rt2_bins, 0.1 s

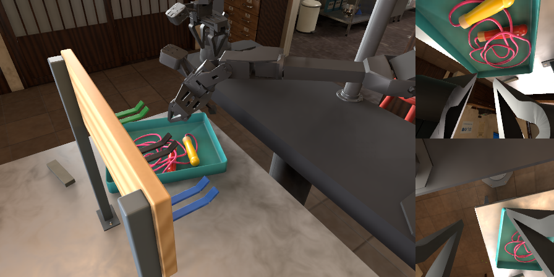R 268 -215 1031, -8 0 -100, -2 100 1, 66. L 473 -46 969, 37 -52 -77, 82 57 2, 26. Camera 721 474 1373, -43 -64 -64, -84 54 2

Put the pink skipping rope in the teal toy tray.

1 128 128 128 128 128 128 0 128 128 128 128 128 128 154
